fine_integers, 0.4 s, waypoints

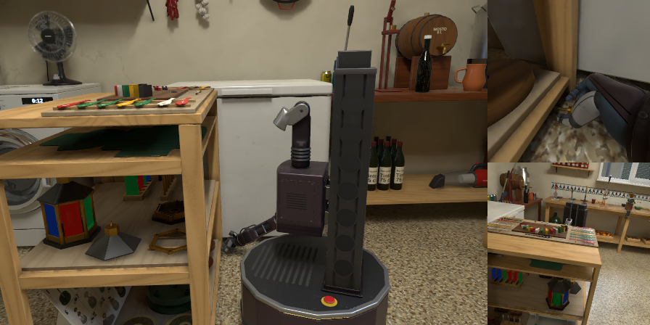R 508 -390 15, 61 28 -74, 42 -91 0, 17, tips 12 19 105, 13 61 106, 5 37 63, -9 34 55, -18 33 50. Base. Camera -140 1135 944, 31 -91 -27, -95 -32 -2
50773,-39045,1463,-27310,-6055,-10503,1708,1227,1914,10467,1269,6096,10565,508,3669,6257,-864,3386,5531,-1770,3307,4957,0,0,0

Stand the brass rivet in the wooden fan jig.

50010,-39302,1179,-27307,-6055,-10507,1711,1245,1912,10496,1258,6108,10562,499,3668,6204,-877,3393,5475,-1802,3305,4905,-18,-5,0
